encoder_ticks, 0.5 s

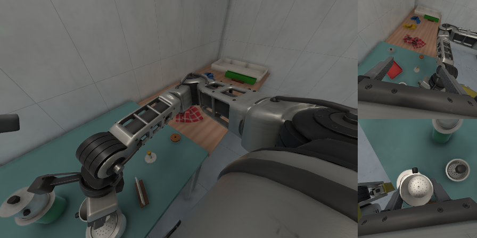R joints 76 19 -92 125 -116 69 26, 281 72 133, 6 43 -90, 99 -14 0, 59. L joints 66 45 -28 128 -82 78 4, 369 68 409, 28 -80 -54, -95 -31 -3, 110. Torso joints 483. Base. Camera 104 -52 509, 56 -45 -70, -63 -78 0
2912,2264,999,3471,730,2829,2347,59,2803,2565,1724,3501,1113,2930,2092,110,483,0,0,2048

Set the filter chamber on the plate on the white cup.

2879,2216,968,3473,664,2838,2404,53,2803,2565,1724,3501,1113,2930,2092,110,483,0,0,2048
